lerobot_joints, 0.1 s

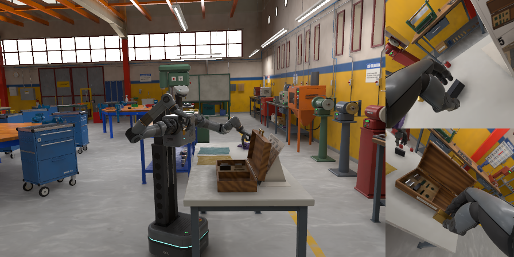R joints -40 76 86 129 114 -94 5, 331 -416 1156, 1 0 -100, 94 34 0, 8, tips 17 33 123, 24 58 125, 6 58 124, -14 43 56. L joints 41 57 -39 125 36 -103 85, 560 209 941, 0 0 -100, -87 -48 1, 48, tips 17 -15 124, 26 -79 125, 6 -79 125, -13 -40 66. Torso joints 581. Base. Camera 1220 -2008 1429, -46 88 -15, 89 46 -3
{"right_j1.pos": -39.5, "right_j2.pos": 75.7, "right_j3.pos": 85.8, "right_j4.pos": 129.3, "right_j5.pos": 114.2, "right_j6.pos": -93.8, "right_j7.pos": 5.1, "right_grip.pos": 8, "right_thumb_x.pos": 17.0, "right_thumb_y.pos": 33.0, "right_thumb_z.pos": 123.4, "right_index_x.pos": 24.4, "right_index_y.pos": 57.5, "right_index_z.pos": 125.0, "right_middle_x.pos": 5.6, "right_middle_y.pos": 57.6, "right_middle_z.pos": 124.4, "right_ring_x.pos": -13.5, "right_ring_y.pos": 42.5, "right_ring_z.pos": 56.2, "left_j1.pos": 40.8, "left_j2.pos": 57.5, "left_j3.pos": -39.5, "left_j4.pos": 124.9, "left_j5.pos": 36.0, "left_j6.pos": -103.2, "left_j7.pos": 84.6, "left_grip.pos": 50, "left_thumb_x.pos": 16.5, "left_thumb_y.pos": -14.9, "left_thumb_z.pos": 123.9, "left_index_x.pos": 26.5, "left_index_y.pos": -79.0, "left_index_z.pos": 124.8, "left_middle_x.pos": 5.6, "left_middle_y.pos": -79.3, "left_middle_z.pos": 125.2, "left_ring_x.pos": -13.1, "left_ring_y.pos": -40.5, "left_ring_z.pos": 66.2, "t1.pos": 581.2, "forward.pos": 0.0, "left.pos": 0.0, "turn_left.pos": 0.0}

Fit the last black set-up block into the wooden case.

{"right_j1.pos": -39.5, "right_j2.pos": 75.7, "right_j3.pos": 85.9, "right_j4.pos": 129.3, "right_j5.pos": 114.2, "right_j6.pos": -93.9, "right_j7.pos": 5.2, "right_grip.pos": 0, "right_thumb_x.pos": 20.9, "right_thumb_y.pos": 58.0, "right_thumb_z.pos": 113.4, "right_index_x.pos": 23.4, "right_index_y.pos": 41.5, "right_index_z.pos": 118.1, "right_middle_x.pos": 5.6, "right_middle_y.pos": 47.6, "right_middle_z.pos": 119.3, "right_ring_x.pos": -13.4, "right_ring_y.pos": 42.6, "right_ring_z.pos": 56.1, "left_j1.pos": 42.2, "left_j2.pos": 56.7, "left_j3.pos": -40.0, "left_j4.pos": 120.5, "left_j5.pos": 35.6, "left_j6.pos": -106.0, "left_j7.pos": 89.4, "left_grip.pos": 50, "left_thumb_x.pos": 16.6, "left_thumb_y.pos": -15.3, "left_thumb_z.pos": 123.9, "left_index_x.pos": 26.6, "left_index_y.pos": -79.1, "left_index_z.pos": 124.8, "left_middle_x.pos": 5.6, "left_middle_y.pos": -79.3, "left_middle_z.pos": 125.1, "left_ring_x.pos": -13.3, "left_ring_y.pos": -40.4, "left_ring_z.pos": 66.3, "t1.pos": 581.6, "forward.pos": 0.1, "left.pos": 0.0, "turn_left.pos": 0.0}
